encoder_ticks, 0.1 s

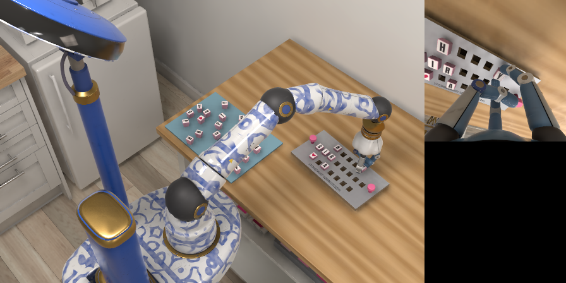R joints -2 64 -33 61 34 67 65, 640 -138 41, -4 3 -100, -10 -99 -3, 29, tips 0 29 102, 17 9 152, -16 10 152. Torso joints 581. Base. Camera -415 -717 1513, 40 50 -76, 75 -66 -5
2027,2771,1669,2737,2431,2812,2788,29,0,29,102,17,9,152,-16,10,152,581,0,0,2048

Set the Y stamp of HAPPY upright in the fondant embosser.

2027,2770,1669,2737,2431,2812,2788,35,0,28,102,21,12,151,-21,13,150,581,0,0,2048
